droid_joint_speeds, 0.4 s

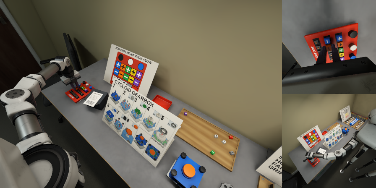R joints -89 94 104 56 78 80 -55, 553 590 53, 1 0 -100, 100 0 1, 17. Torso joints 685. Base. Camera 336 -193 727, 53 42 -74, 64 -77 2

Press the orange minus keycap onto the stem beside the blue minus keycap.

[0.03, -0.06, 0.03, -0.05, 0.02, -0.04, 0.02, 0.92, 0.000, 0.000, 0.000, 0.000]
